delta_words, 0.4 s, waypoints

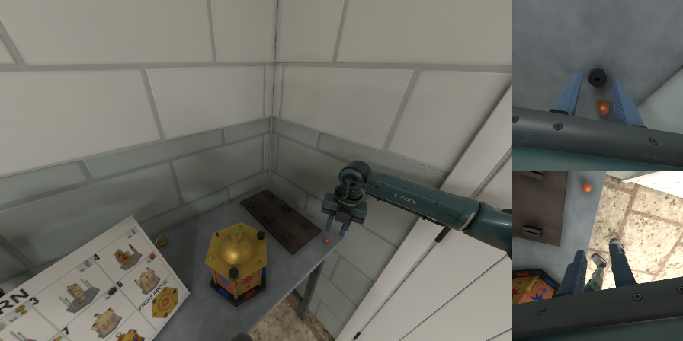R 251 456 378, 0 100 0, 91 0 -42, 31. L -672 587 182, -1 100 -1, -87 -1 49, 40. Base. Camera 619, 0 53 85, 100 0 0

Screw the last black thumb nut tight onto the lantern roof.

R right 0 L down 16 near 1 tipaway 0 B500500500
